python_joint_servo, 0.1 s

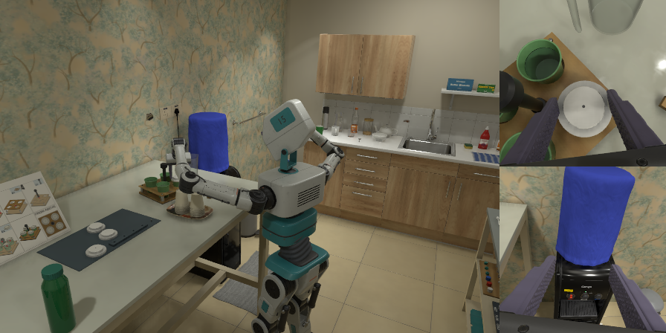R joints 104 74 -65 98 -98 63 17, 599 -394 1331, 90 16 -40, 18 -98 0, 74. L joints 111 45 -90 71 -81 78 1, 644 269 1180, 46 -23 -86, -45 -89 0, 67. Torso joints 395. Base. Camera -993 1274 1920, 68 -65 -34, -69 -73 2
right.servo_j([1.813, 1.286, -1.138, 1.715, -1.719, 1.105, 0.294])
right.gripper.move(0.074)
left.servo_j([1.934, 0.781, -1.566, 1.248, -1.418, 1.365, 0.022])
left.gripper.move(0.067)
torso.move(0.395)
base.move(0.000, 0.000, 0.000)

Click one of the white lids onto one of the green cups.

left.servo_j([1.934, 0.779, -1.567, 1.246, -1.418, 1.366, 0.022])
left.gripper.move(0.068)
